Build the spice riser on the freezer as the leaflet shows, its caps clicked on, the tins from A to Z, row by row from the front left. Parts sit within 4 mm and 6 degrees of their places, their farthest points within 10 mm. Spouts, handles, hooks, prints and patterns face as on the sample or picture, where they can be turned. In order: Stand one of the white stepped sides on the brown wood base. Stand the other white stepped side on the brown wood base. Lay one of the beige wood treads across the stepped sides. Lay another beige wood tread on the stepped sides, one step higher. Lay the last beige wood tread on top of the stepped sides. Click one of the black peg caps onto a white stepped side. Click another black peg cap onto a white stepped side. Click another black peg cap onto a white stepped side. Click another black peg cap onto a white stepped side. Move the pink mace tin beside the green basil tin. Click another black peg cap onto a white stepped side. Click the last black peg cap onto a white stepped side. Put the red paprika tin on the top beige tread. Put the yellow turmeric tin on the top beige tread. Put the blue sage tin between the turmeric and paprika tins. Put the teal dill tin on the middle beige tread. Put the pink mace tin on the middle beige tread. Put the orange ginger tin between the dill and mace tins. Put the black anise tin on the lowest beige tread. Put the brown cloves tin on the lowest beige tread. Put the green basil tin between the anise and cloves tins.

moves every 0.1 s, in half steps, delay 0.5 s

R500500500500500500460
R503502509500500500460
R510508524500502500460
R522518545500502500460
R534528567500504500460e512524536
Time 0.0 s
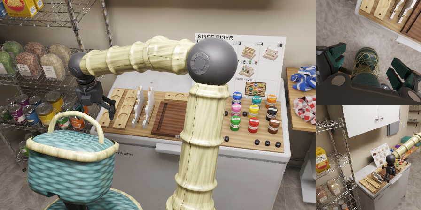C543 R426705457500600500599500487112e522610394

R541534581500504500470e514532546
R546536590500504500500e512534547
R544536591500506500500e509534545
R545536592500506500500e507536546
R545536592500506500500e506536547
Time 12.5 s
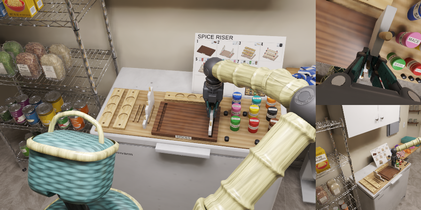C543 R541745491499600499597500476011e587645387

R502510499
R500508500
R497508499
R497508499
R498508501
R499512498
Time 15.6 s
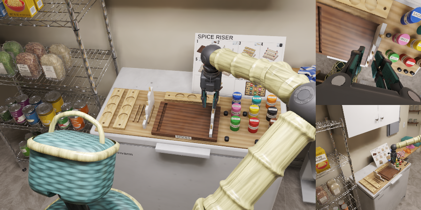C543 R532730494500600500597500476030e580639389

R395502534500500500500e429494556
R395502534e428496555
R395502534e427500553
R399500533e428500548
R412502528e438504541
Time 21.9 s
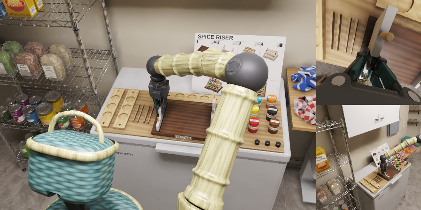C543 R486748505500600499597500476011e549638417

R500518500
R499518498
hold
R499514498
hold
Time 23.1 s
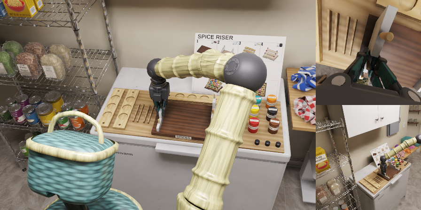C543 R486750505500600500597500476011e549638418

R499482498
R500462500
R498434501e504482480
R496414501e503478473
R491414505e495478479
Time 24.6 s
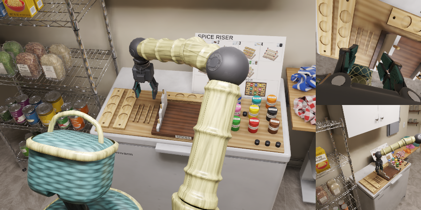C543 R466732515500600499597500476065e533635423

R458560521
R479544512
R491528503
R498514501
hold
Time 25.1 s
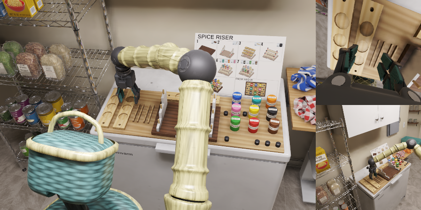C543 R444750526501600499597499476065e515647438

hold
hold
R500510500
R500524500
R500532500
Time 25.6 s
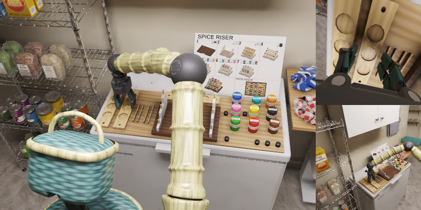C543 R442756527500600500597500476065e512650441

R500528500e504516511
R500518500e505514509
R500512500e501508504
Re499504503
hold
hold
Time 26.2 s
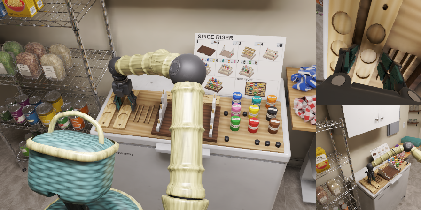C543 R442761527500600500597500476065e512653443

R500500500498500501485
hold
R500500500500500500500
hold
R499498498
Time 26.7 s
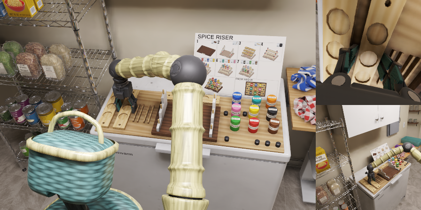C543 R442763527500600500597500476065e512654443

R500482500
R500462500
R499432498
R503408497500502500500
R514396491500510500500e515454465
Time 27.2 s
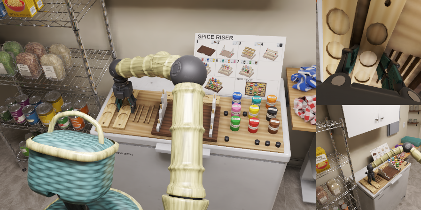C543 R442763527500600499597500476057e512654443

R526398483500518500500e526450459
R541410473500528500500e532446451
R553424465500534500500
R559442463500538500500
R559454463497540499500
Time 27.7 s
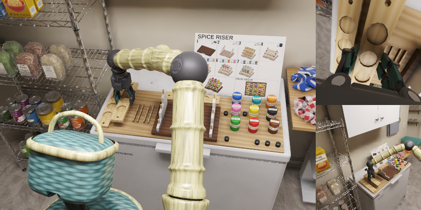C543 R444741525500600500596500471057e513645437

R557464463497538499500
R557470463499538498500e532464451
R558476461500540500500
R559480463498538501500
R557484463497538499500
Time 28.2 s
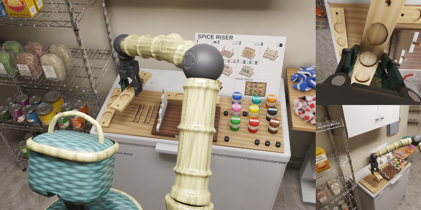C543 R459724516500600500581500441057e522631422

R556488461499538498500
R556492461499538498500e523474452
R559494463500538500500
R560500465500538500500
R556502461499538498500
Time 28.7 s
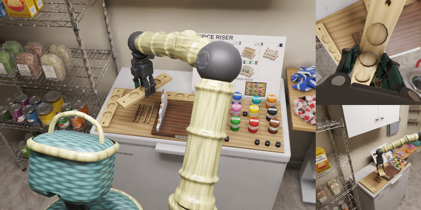C543 R475719506499600500555500416057e530621409

R556508461499538498500e513480459
R557514463499538498500e516484461
R559522463498540501500
R557532461500538500500
R555546462499536498500
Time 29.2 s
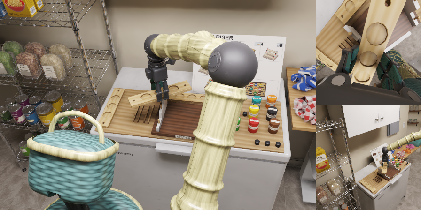C543 R489719497500600500525500403057e535614395

R551562465499534498500e501496491
R536568477500526500500e503504508
R521566486500514500500e498510520
R506548494e496508520
R501528497e496506514
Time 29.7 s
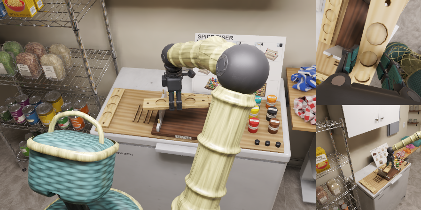C543 R506728485500600500485500401057e538610386

R500510500e498502507
R500502500e499502503
hold
hold
hold
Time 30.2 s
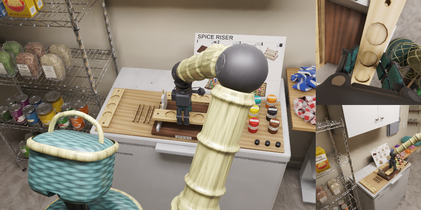C543 R511741483500600500476500403057e538612390

hold
R497500499
R497504499
R497508499
R497510499501502502500
R500510500
R500510500
R500510500
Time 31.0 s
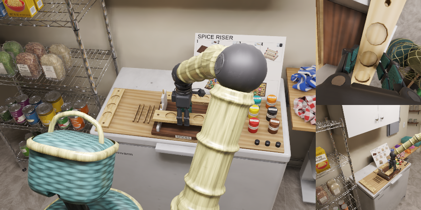C543 R510742483500600500476500403057e537612390

R500510500
R500510500e504504505
R499510498e504504505
R500510500e500502506
R498510501e498502507
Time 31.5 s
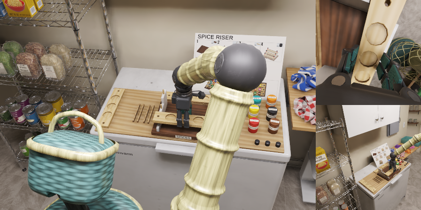C543 R510745483499600500475500403057e537613392

R497510499e498504507
R499510498e498504505
R500510500e499504504
R500510500e500502506
R500510500e498502507
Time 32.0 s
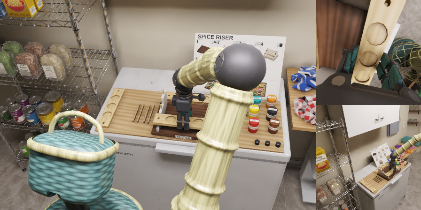C543 R510748483499600501476500403057e538614394

R500510500e498502507
R499508498e499504504
R499506498e501502504
Re499502504
hold
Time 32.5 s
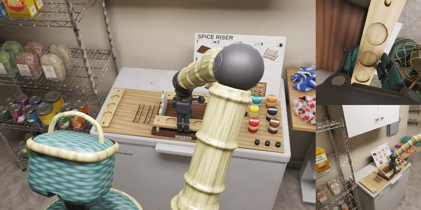C543 R510752483499600501476500403057e537615395

hold
R500500500
hold
hold
hold
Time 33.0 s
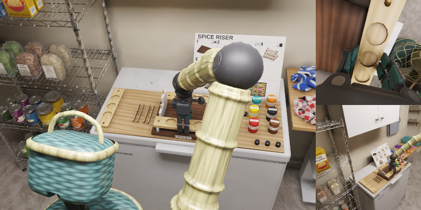C543 R510752483499600501476500403057e537615396

R498500501500500500510
R498500501500500500508
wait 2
R500494500
R499484498
R497464499
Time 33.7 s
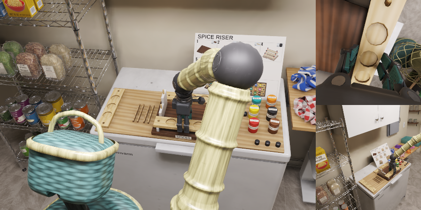C543 R510752483499600501476500403066e537615396

R496436501500498500500e505482465
R487418506500494500508e506482462
R468416517500484500500e500486477
R448430528499474498500e493496498
R435454537499468498500
